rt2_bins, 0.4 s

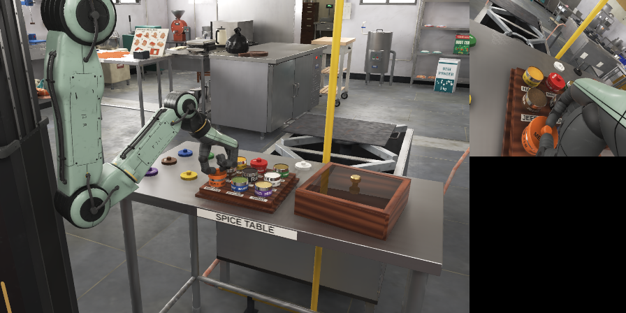R 363 236 70, 0 0 -100, 87 49 0, 4, tips 22 39 129, 24 70 131, 8 52 85, -13 49 76. Base. Camera 331 -898 558, 7 93 -36, 100 -7 0

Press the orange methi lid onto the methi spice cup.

0 128 128 113 128 128 128 253 128 128 128 128 128 128 128 128 128 128 128 128 128 128 128
